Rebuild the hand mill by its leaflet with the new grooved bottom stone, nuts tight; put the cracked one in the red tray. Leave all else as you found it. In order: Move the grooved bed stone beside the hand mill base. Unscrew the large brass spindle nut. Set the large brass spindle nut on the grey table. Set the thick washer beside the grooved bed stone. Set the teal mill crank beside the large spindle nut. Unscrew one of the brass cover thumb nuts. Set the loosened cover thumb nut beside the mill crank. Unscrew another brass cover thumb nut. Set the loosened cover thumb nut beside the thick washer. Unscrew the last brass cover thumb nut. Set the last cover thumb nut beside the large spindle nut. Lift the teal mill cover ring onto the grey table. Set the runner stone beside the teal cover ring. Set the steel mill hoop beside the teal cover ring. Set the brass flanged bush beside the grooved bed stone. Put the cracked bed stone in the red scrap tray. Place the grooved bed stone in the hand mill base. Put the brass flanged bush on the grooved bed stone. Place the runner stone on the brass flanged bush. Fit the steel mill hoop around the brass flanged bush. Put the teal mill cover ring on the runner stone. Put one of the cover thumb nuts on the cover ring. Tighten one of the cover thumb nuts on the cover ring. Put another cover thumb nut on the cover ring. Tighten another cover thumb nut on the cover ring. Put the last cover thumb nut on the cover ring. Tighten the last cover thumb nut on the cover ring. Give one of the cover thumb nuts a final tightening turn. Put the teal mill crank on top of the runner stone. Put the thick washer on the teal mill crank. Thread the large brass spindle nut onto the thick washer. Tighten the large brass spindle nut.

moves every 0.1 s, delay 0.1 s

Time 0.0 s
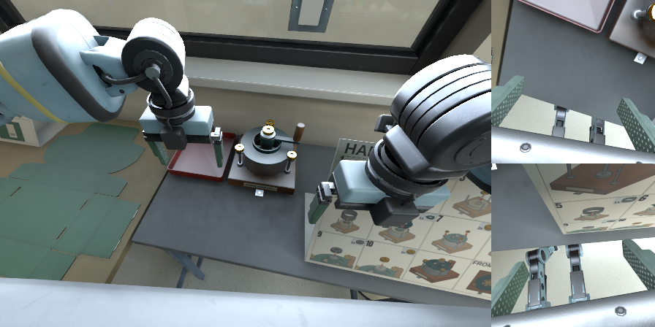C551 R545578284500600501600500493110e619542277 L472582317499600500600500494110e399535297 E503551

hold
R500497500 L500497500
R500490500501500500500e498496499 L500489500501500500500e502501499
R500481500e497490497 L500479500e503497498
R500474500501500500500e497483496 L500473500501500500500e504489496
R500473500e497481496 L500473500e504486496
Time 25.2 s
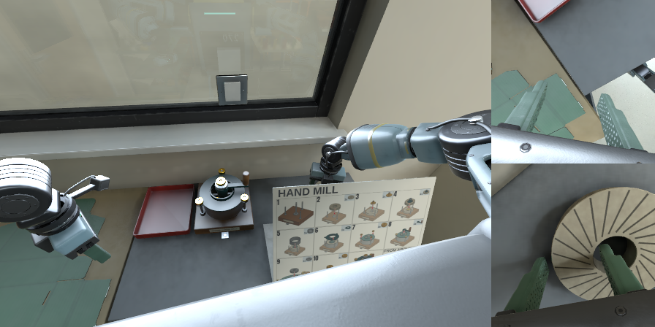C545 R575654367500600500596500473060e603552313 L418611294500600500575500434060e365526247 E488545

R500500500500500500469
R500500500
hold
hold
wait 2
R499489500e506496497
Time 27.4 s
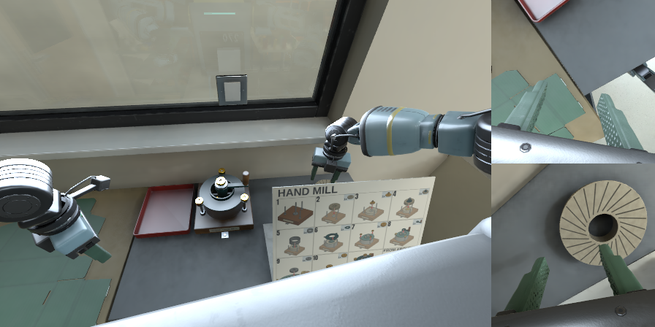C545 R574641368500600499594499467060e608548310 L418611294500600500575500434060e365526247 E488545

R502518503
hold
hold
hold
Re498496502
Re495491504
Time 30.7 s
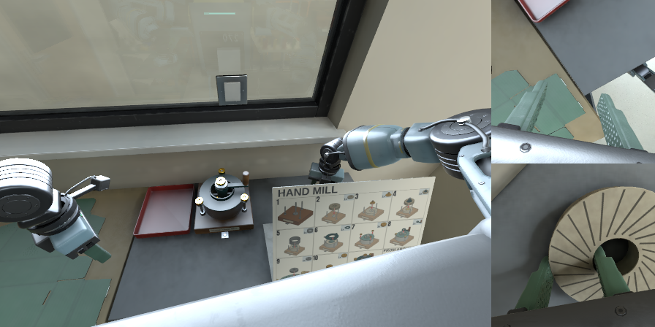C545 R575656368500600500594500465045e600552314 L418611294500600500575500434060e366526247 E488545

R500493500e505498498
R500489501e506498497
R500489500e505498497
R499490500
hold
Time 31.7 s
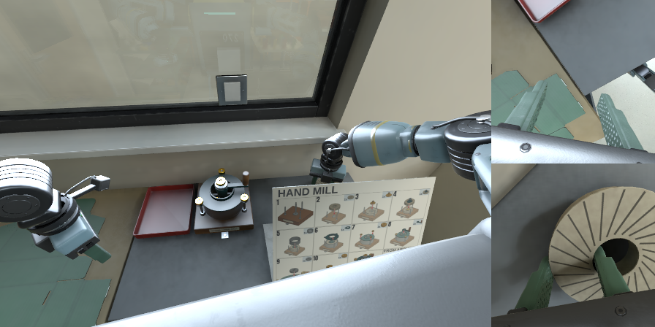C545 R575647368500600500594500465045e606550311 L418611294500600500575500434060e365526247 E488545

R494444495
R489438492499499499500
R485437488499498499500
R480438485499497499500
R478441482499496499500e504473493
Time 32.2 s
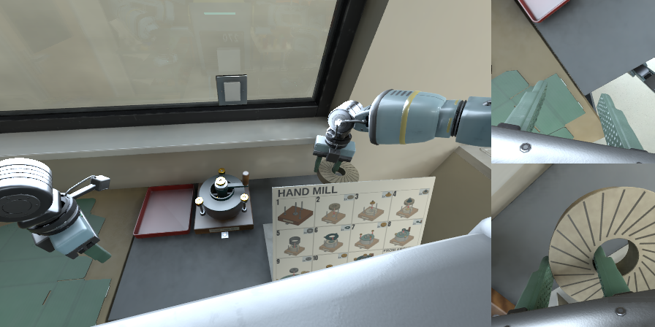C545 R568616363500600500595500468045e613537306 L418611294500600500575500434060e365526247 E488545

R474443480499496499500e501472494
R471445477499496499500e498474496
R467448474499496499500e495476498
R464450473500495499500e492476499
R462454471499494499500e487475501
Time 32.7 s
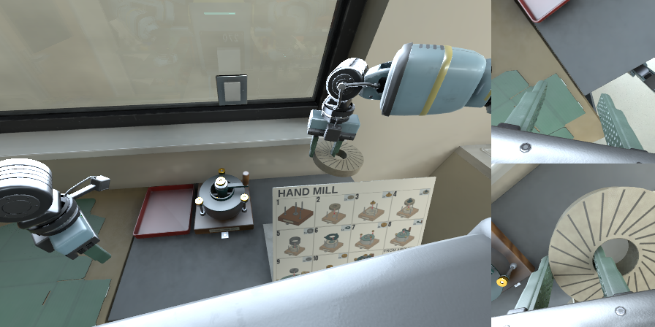C545 R552588351500600500597500475045e612524304 L418611294500600500575500434060e365526247 E488545

R459458468499494499500e483475503
R456462466499494499500e479476505
R455468465499494499500e475477506
R453474463499493499500e469477507
R451481461499493499500e465479508
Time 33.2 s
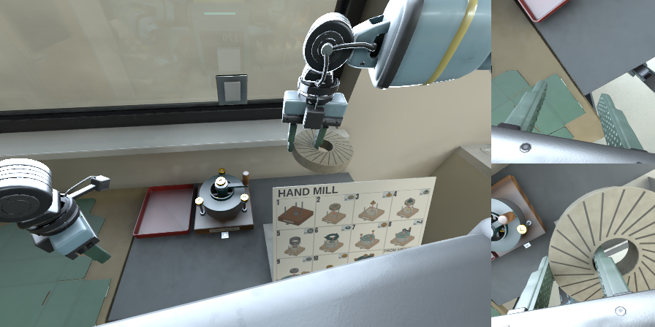C545 R529570333501600499599499486045e601512306 L418611294500600500575500434060e365526247 E488545

R449493460499493499500e461483510
R450503461500493499500e458488511
R452515462500493499500e455492511
R456525464499493499500e453498511
R461537468499494499500e453506512
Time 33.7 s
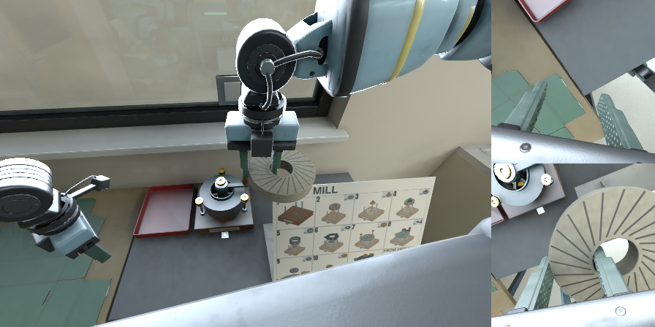C545 R503575313501600499600499498045e578507312 L418611294500600500575500434060e366526247 E488545

R466545472499495499500e454514512
R472553476499496499500e457520512
R477555481500497499500
R482559484500497499500
R485559487500498499500
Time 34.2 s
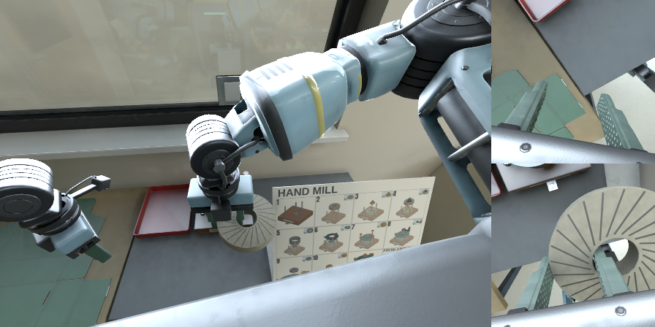C545 R489603302501600499600499506045e557519319 L418611294500600500575500434060e366526247 E488545

R489561490e469535506
R492563492500499499500e472537504
R495563494e475540502
R496562495500499499500e478541499
R498556496e482538498
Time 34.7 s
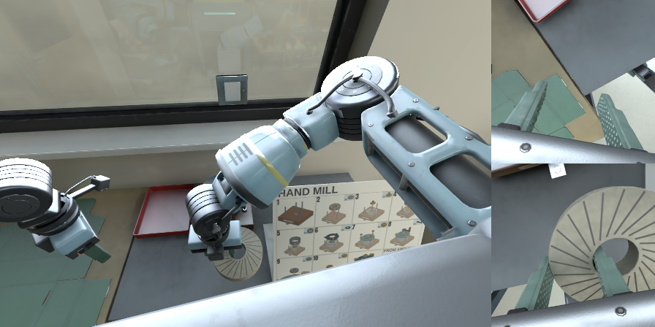C545 R484637298501600499600499508045e543540321 L418611294500600500575500434060e366526247 E488545

R500548497e486534497
R501534498e490525497
R500521499e493515497
R500513500e495510497
R501510499e496508498
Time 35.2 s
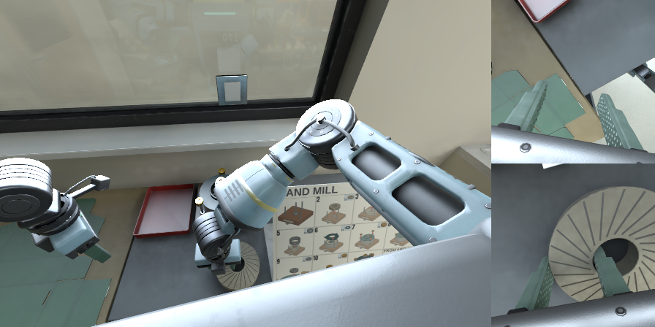C545 R484655298502600499600498508045e539552319 L418611294500600500575500434060e366526247 E488545

Re497503499
hold
R501500499
hold
R500498500500500499500
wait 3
R500500500500500500515
hold
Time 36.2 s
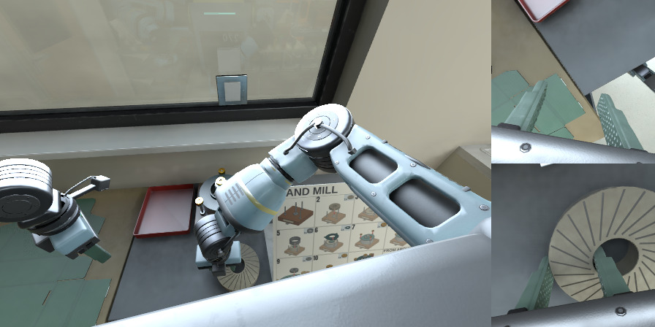C545 R484656298501600499600499508045e539553319 L418611294500600500575500434060e366526247 E488545

hold
hold
hold
hold
R501489500500500499500 L511500510500506500500e505505514
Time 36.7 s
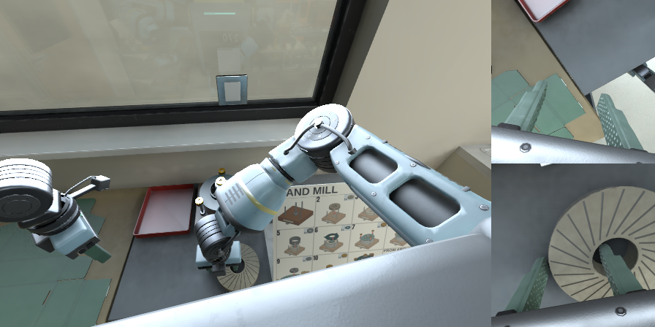C545 R484656298501600499600499507060e539553319 L418611294500600500575500434060e366526247 E488545

R501477500 L523500521500512500496e514505530
R501463501 L536500532500518500500e525499544
R502452502 L545499541500523500500e536496552
R503444503 L549501544500526500500e542499553
R505439505500500499503 L549500544500526500495e544502548
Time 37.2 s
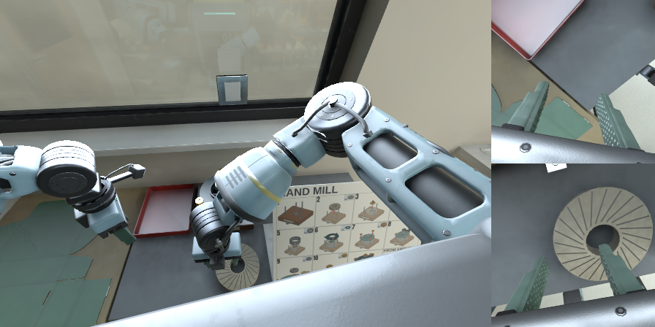C545 R484638298502600499600499508060e544538321 L435611309500600500552500415056e381526270 E488545

R508438507 L549500544500526499500e546506543
R511440510 L549501544500525499497e548509538
R515442514 L549501544501525500500e550511534
R520444518499500500506 L549502545501526500500e553515531
R526449523 L549503545501526500500e555518526
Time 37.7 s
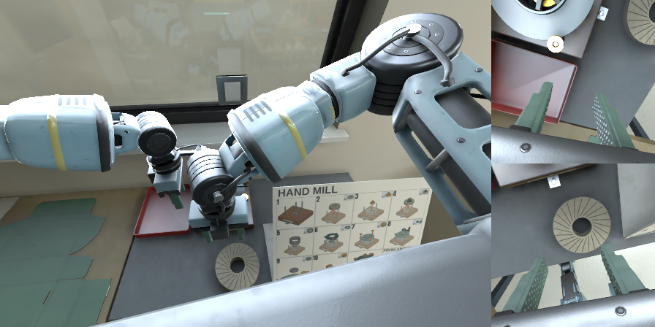C545 R490605303502600499600498508068e560518319 L461612333500600499507499400048e408532290 E488545

R531454528500500500505 L547502543501525500496e557519521
R537466532 L538505534501520500500e549519515
R542476537500500500505 L527506526501515500500e538515509
R545487540 L513504515501508500500
R546497541500500500505
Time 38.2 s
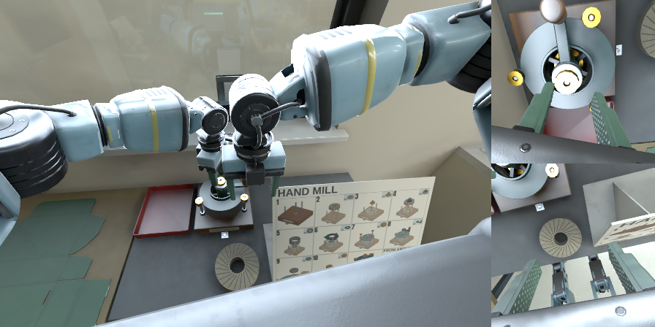C545 R510586320501600499600499508079e586513313 L481614351500600499470499405044e431540297 E488545

R546508540
R545515539500500500505e532516492
R544522539e527517493
R543527538501500500505e523519494
R540532535e519521496
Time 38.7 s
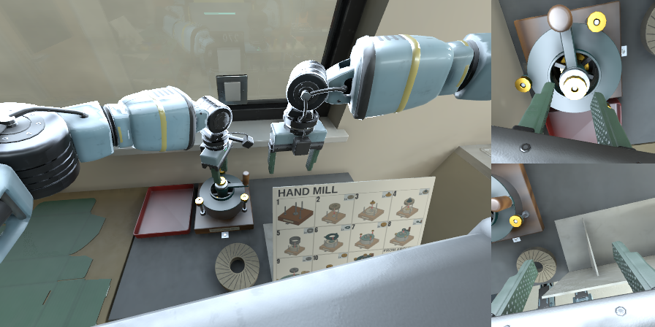C545 R535593341500600499600500508094e603523310 L481614351500600500469500405044e431540297 E488545

R538535534500500500503e514521498
R535540531e509522500
R531542528e505521501
R522538520
R513531511501500500500
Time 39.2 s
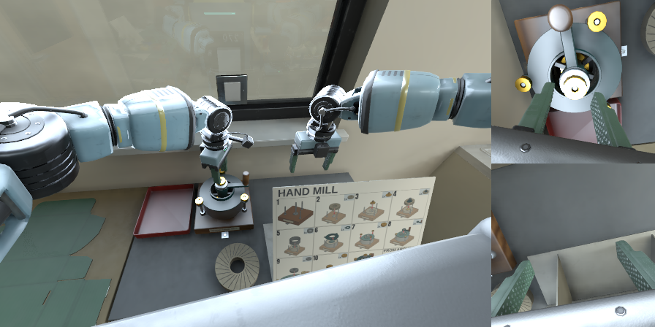C545 R554613358500600499600500508097e607534310 L481614351500600500469500405044e431540297 E488545

R505517505
R501506501
R499500500
hold
L500502500
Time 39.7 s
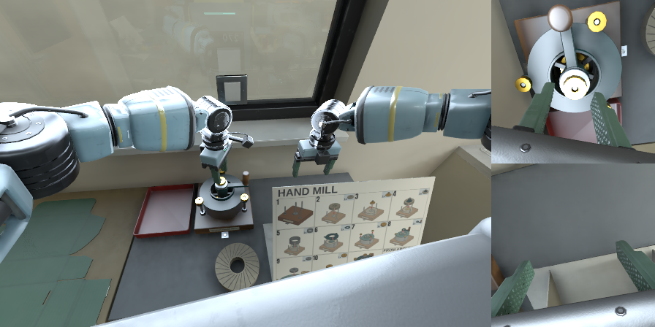C545 R556619360500600500600500508097e607537310 L481614351500600500469500405044e431540297 E488545

L499509500
L498517499
L499519499
L500514499
L500507500
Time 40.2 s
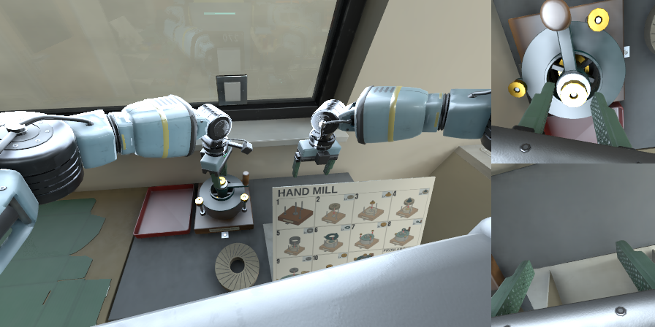C545 R556619360500600500600500508097e607537310 L481621351500600500469500405044e431544297 E488545

L500503500
hold
hold
L500499500500499500475
hold
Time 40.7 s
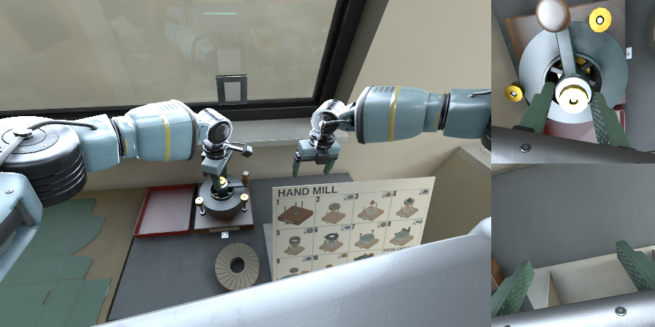C545 R556619360500600500600500508097e607537310 L481622351500600500469500405044e431545297 E488545

hold
hold
hold
hold
L500500501500477500500
L500500501500454500500e501495500
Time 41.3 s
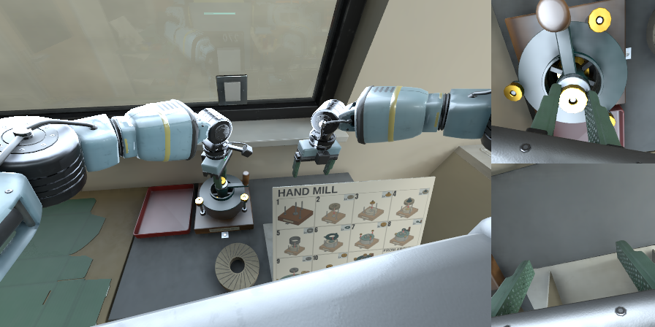C545 R556619360500600500600500508097e607537310 L481622351500600500482500402029e431545297 E488545

L500500501500443500500
L500500501500442500500e502494500
L500500501500443500500
L500500500500443500500e502494499
L500500500501444500500
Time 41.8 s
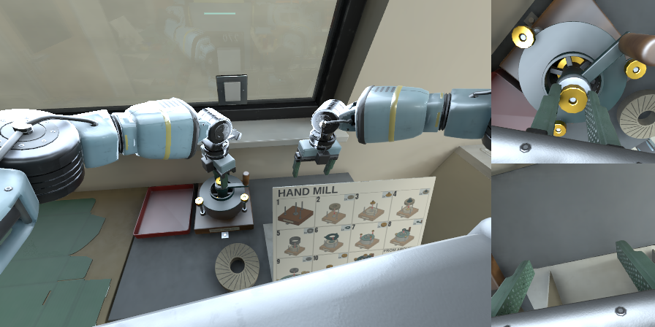C545 R556619360500600500600500508097e608537310 L481622351500600500576500435029e432542297 E488545

L500500500500443500500e503493500
L500500500500443500500
L500500500500444500500
L500500500500444500500e504493500
L500500500500443500500
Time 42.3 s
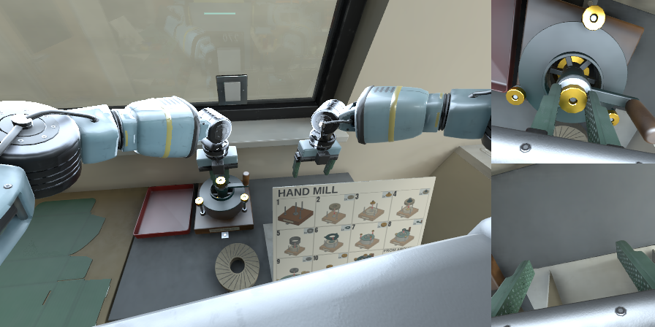C545 R556619360500600500600500508097e608537310 L481622351500600500594500533029e434539297 E488545

L501500500500443500500
L501500500500443500500e505493499
L501500500500444500500
L501500500500443500500
L501500501500443500500e507492500
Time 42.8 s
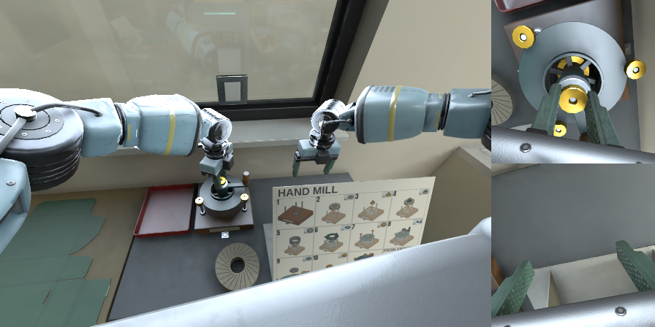C545 R556619360500600500600500508097e607537310 L481622351500600500517500598029e436536297 E488545

L501500501500448500500
L501500501500467500500
L501500501500488500500
hold
hold
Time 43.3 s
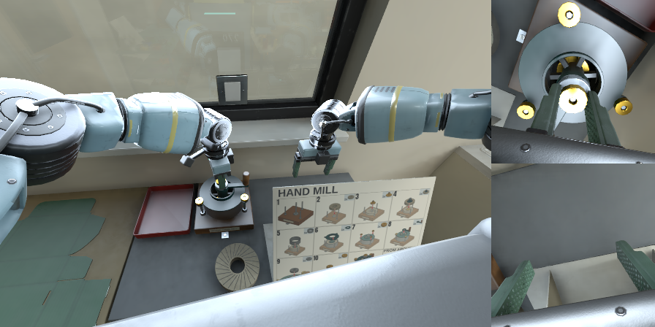C545 R556619360500600500600500508097e608537310 L481622350500600500467500594029e437533297 E488545

L500500500500500500500
hold
hold
hold
L500500500500500500511
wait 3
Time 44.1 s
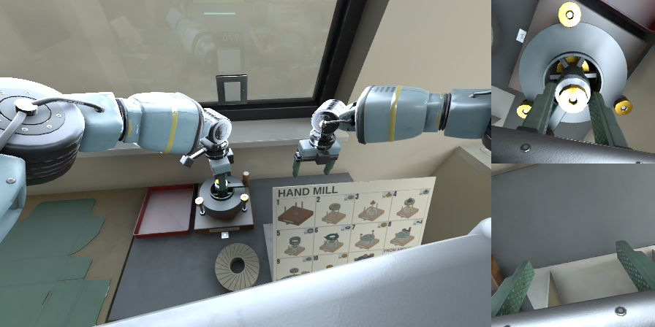C545 R556619360500600500600500508097e608537310 L481622350500600500467500594040e437533297 E488545

L500500500500502500500
L501500501500519500500
L501500501500541500500
L500501500500554500500e495507501
L500500500500557500500
L500500500500557500500
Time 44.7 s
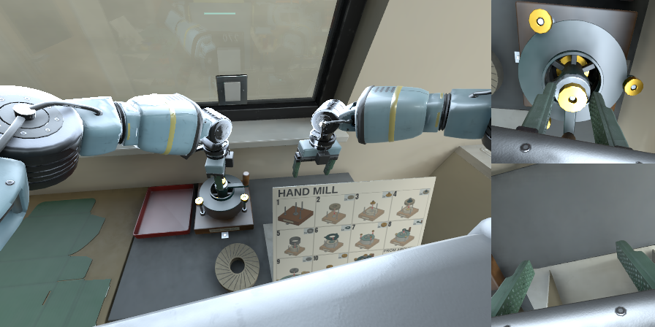C545 R556619360500600500600500508097e608537310 L481622351500600500528500596040e435536297 E488545

L500500500500557500500e496506500
L500500500500556500500
L500500500500557500500
L500501500500557500500e497505500
L500500500500557500500
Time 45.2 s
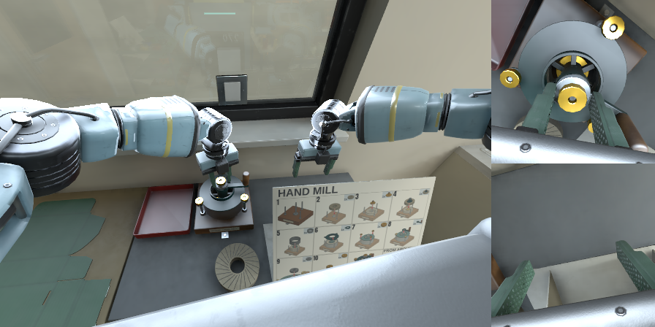C545 R556619360500600500600500508097e608537310 L481622351500600500597500523040e433540297 E488545

L500500500500557500500
L500500500500557500500e498505500
L500500500500557500500
L500500500501556500500
L500501500500557500500e498504500
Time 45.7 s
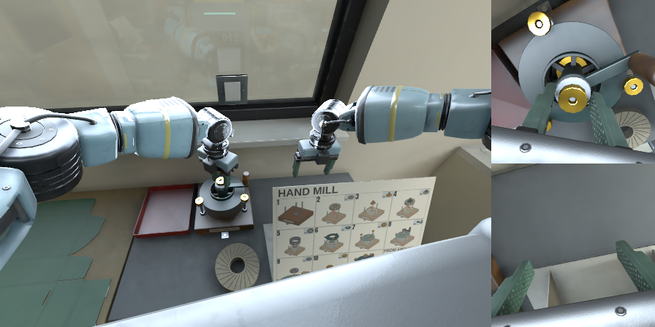C545 R556619360500600500600500508097e608537310 L481622351500600500568499427040e431543297 E488545

L500500500500557500500
L500499500500557500500e499502500
L500500500501556500500
L500500501501557500500
L500501500500557500500e500503500
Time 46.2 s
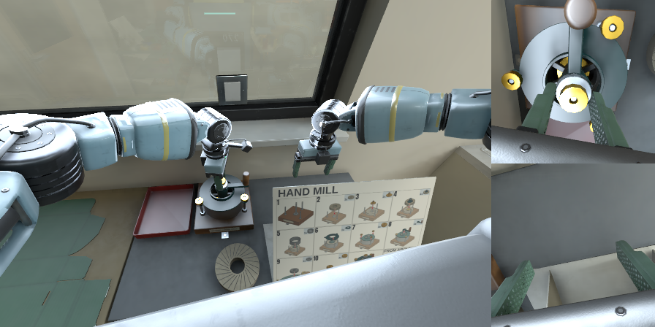C545 R556619360500600500600500508097e608537310 L481622351501600500470500405040e430545297 E488545

L500500500500557501500
L500499500500557501500
L500501499500556500500e499503500
L500500500500556499500
L500500500500557500500
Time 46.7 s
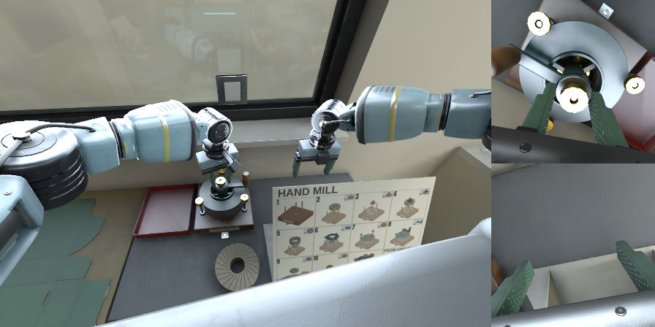C545 R556619360500600500600500508097e608537310 L481622351500600500402500480040e430546297 E488545

L500501500500555500500e499502500
L500500501500538500500
L500499501500516500500
hold
hold
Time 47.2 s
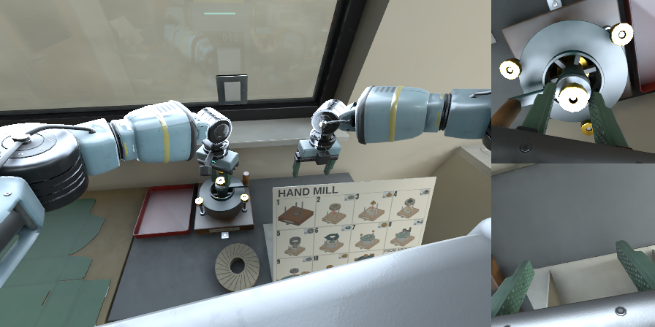C545 R556619360500600500600500508097e608537310 L481622351500600500410500544040e430547297 E488545

L500500500500500500480
hold
hold
hold
L500500500500498500500
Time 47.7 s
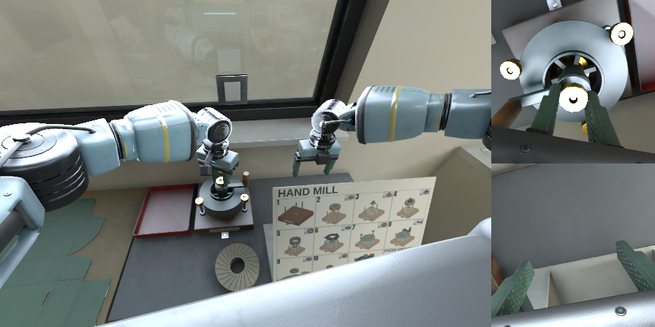C545 R556619360500600500600500508097e608537310 L481622351500600500410500544029e430547297 E488545

L500500500500481500500
L500500500500459500500
L500500500500446500500e500496499
L500500499500444500500
L500500499500443500500
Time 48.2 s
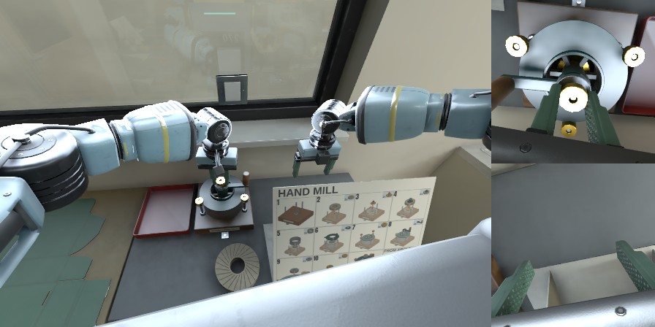C545 R556619360500600500600500508097e608537310 L481622351500600500401500485029e430546297 E488545

L500500499500443500500e500495500
L500500499500443500500
L500500499500443500500
L500500499500443500500e500495500
L501500499500443500500
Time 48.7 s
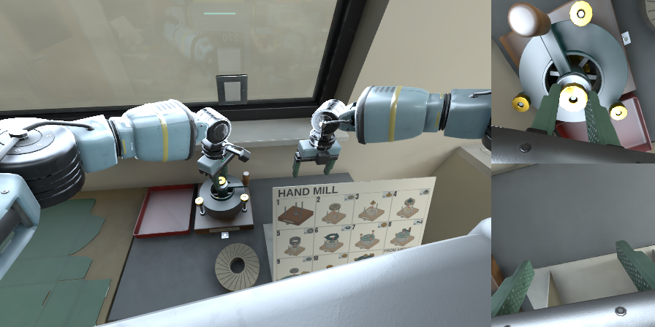C545 R556619360500600500600500508097e608537310 L481622350500600500465500406029e430544297 E488545

L501500499500443500500e502494500
L501500499500443500500
L501500499500444500500e502494500
L501500500500443500500
L501500500500443500500
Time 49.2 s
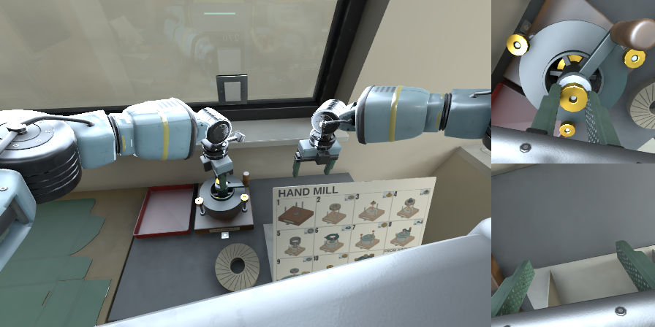C545 R556619359500600500600500508097e608537310 L481621350500600500564500423029e431542297 E488545

L501500500501443500500e503494499
R500500500 L501500500501443500500
L501500500500443500500e504493500
L501500500500443500500
L501500501500444500500e504494499
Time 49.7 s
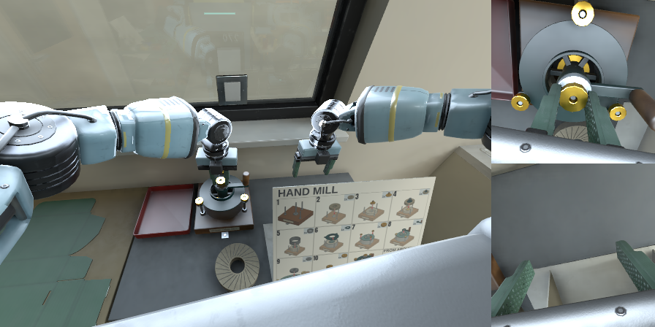C545 R556619359500600500600500508097e608537310 L481621350500600500598500518029e433539297 E488545

L501500501500443500500
L501500501501443500500e505492499
L500500501501443500500
L500500501500443499500e505492499
L500500501500443499500
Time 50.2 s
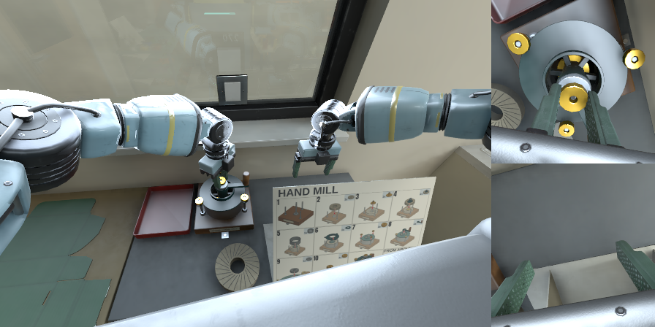C545 R556619359500600500600500508097e608537310 L481621350500600500532500595029e436535297 E488545

L500500501501445500500
L500500501501462500500
L500500500500484500500
hold
hold
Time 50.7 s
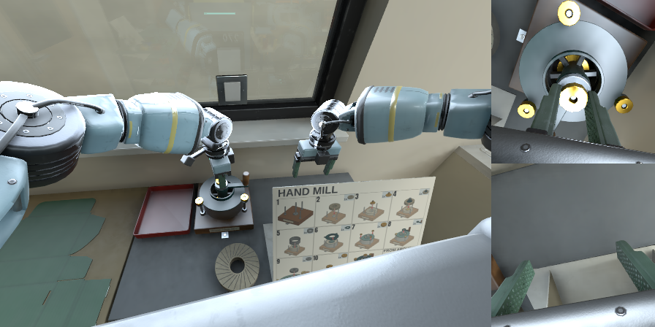C545 R556619360500600500600500508097e608537310 L481622351500600499468500595029e437534297 E488545

L500500500500500500511
hold
hold
hold
L500500500501509500500
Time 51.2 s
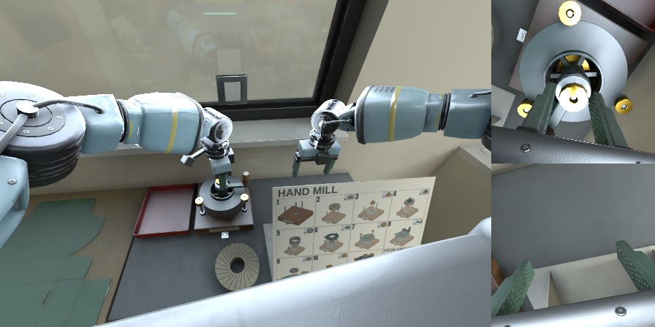C545 R556619360500600500600500508097e608537310 L481622351500600499467500595040e437534297 E488545

L500500500501530500500e498501501
L500500500500548500500
L500500499499556500500e496506501
L499500500500557500500
L500500500500557500500
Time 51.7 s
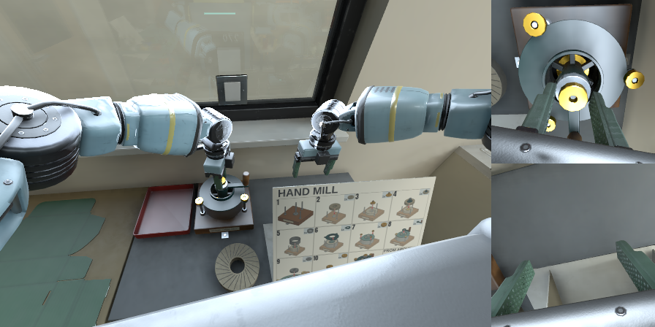C545 R556619360500600500600500508097e608537310 L481621350500600500538500593040e434536297 E488545

L500501499500557501500e496506500
L500500499500557501500
L500500500500556500500e496505500
L499501500500557500500
L499500500500557500500e497505500
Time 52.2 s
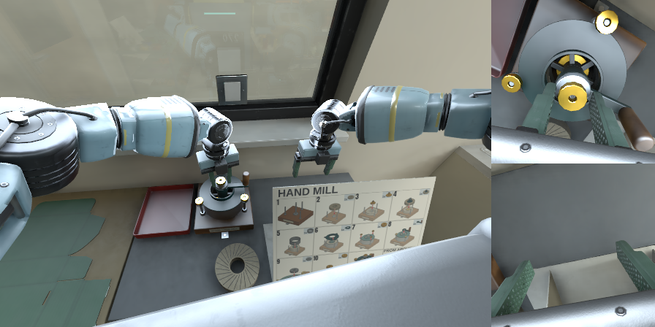C545 R556619360500600500600500508097e608537310 L481621350500600500599500513040e432540297 E488545

L500500500500557500500
L500500500500557501500
L499501500500557501500e498505500
L499500500500557500500
L500500500500557500500e498503500
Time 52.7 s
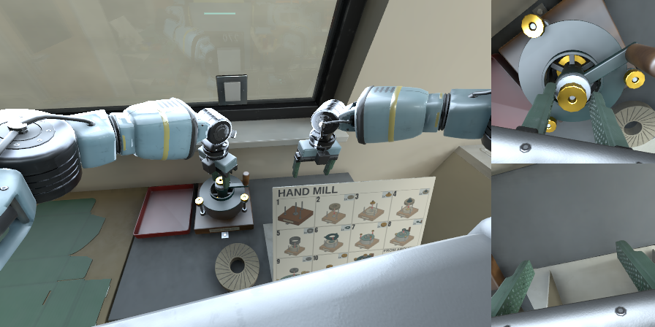C545 R556619360500600500600500508097e608537310 L481621350500600500560500420040e430543297 E488545

L500501500500557500500
L500499501500557501500
L500500500500556501500e499502500
L501500500500557500500
L500500500500557500500e499502500
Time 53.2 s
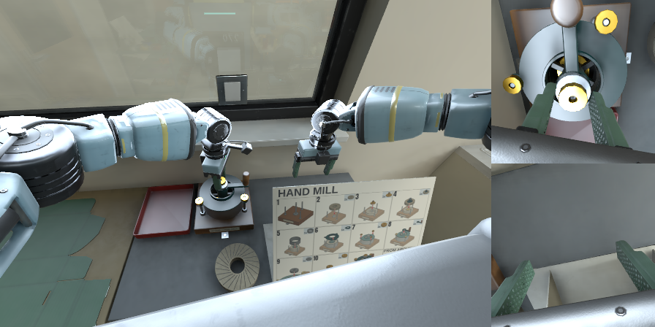C545 R556619359500600500600500508097e608537310 L481621350500600500460500408040e430545297 E488545

L500500501500557500500
L500500500500557500500
L500501500500557500500e499503500
L500500500500557500500
L501500500500556500500
